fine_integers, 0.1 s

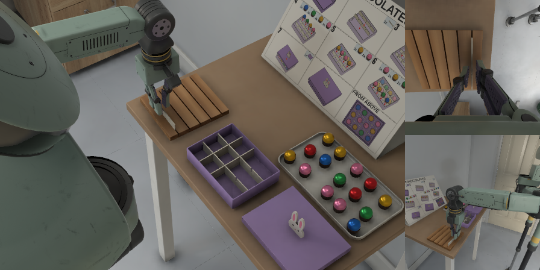R 553 361 53, 0 0 -100, -100 5 0, 14. Base. Camera 99 -472 1054, 36 53 -76, 82 -57 0
55343,36147,5251,21664,-22712,12,1401,0,0,0

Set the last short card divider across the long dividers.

55343,36147,4351,21669,-22722,3,1400,-18,11,0
